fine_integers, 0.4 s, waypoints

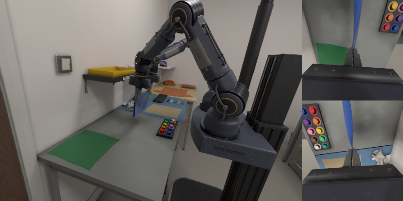R 499 -149 240, 11 0 -99, 99 -1 11, 2. L 499 60 239, 11 0 -99, -99 0 -11, 2. Base. Camera 201 780 480, 27 -91 -31, -95 -31 8
49931,-14886,23975,21689,21554,1236,208,49946,6042,23942,-21573,21670,-1233,196,0,0,0

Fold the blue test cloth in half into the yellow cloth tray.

49504,-15552,32230,21060,20930,2460,290,49627,5432,32192,-20911,21010,-2472,112,2,-2,-4
